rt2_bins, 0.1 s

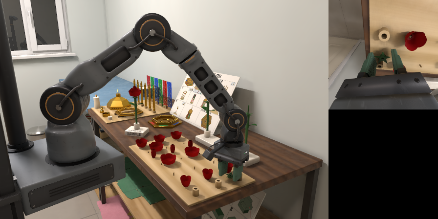R 454 -285 39, 0 0 -100, -16 99 0, 39. Base. Camera -167 -760 476, 58 76 -28, 79 -61 -2

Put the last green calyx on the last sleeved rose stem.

0 130 130 144 128 128 129 158 128 128 128
